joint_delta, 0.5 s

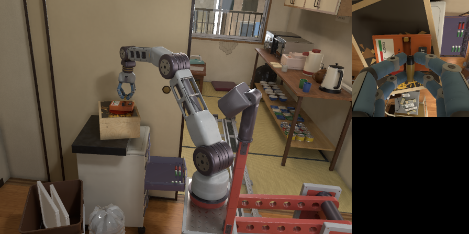R joints 46 37 62 0 73 129, 803 -499 893, 9 -9 -99, -99 -9 -8, 9, tips 18 -12 146, 18 13 146, -18 12 146, -18 -13 146. Torso joints 168. Base. Camera 428 1014 1469, 5 -91 -41, -99 -8 7

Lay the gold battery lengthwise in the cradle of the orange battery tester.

R501602363502608502491t500506497i500490496m500490496r500509496 B500500500
